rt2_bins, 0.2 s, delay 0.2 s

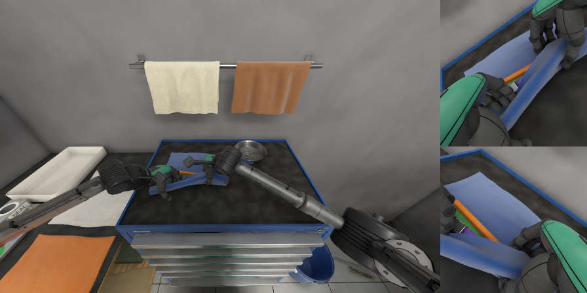R 485 51 128, 1 21 -98, 98 18 5, 34, tips 16 22 124, 21 71 125, 4 71 125, -12 65 121, -28 67 110. L 429 170 131, 1 -21 -98, -98 19 -5, 57, tips 15 -11 124, 21 -82 125, 4 -83 125, -12 -84 122, -27 -85 109. Base. Head 0 36. Camera 100 0 578, 79 0 -61, 0 -100 0

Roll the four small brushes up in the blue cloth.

0 129 128 130 128 131 128 173 128 128 128 128 128 128 128 128 128 128 128 128 128 128 128 128 129 131 128 131 128 96 128 128 128 128 128 128 128 128 128 128 128 128 128 128 128 128 128 128 128 128
